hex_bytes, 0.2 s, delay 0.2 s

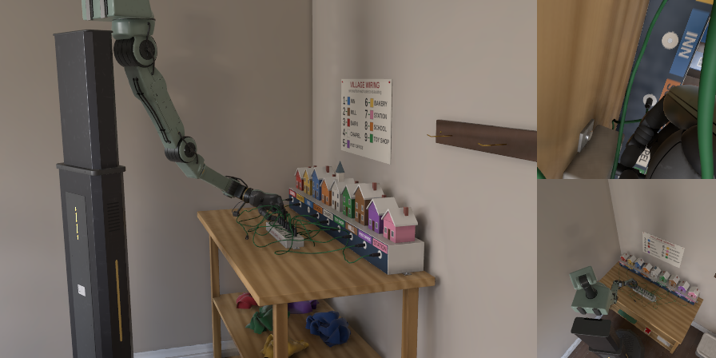R 36 566 2340, 39 40 -83, 90 -1 43, 0, tips 19 42 129, 25 65 133, 8 55 75, -13 52 67. Base. Camera 613, 0 17 99, 100 2 0

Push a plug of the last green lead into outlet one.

800800800800800800FFF800800800800800800800800800800800800800800800
